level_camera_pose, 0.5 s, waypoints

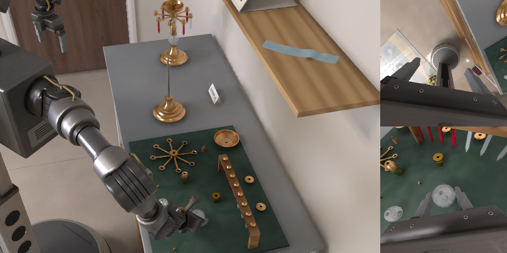R 41 1275 942, 42 70 58, 81 0 -58, 53. L -502 948 1487, 0 100 0, 82 0 -57, 110. Base. Camera 1312, 1 68 74, 100 -1 0
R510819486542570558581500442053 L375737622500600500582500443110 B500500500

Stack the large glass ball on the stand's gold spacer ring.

R510807491542570558581500442043
